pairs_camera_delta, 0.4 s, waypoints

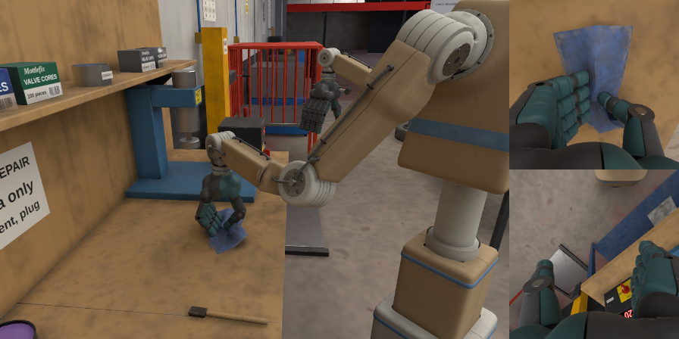R 303 -204 1466, 1 93 38, -78 25 -58, 156, tips 0 -96 181, 43 93 184, 14 93 184, -14 93 184, -43 93 184. L -105 172 1088, -3 92 39, 99 8 -10, 14, tips 0 20 177, 43 -20 182, 14 -20 182, -14 -20 182, -43 -20 182. Camera 596, -1 -93 -38

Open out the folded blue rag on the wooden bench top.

R: position x=+0 y=+0 z=+0 | L: position x=+0 y=+1 z=+1 rotation rx=+0.0 ry=+0.0 rz=-0.1 grip=+6 thumb thumb_x=+0 thumb_y=+6 thumb_z=+3 index index_x=+0 index_y=+0 index_z=+1 middle middle_x=+0 middle_y=+0 middle_z=+1 ring ring_x=+0 ring_y=+0 ring_z=+1 little little_x=+0 little_y=+0 little_z=+1
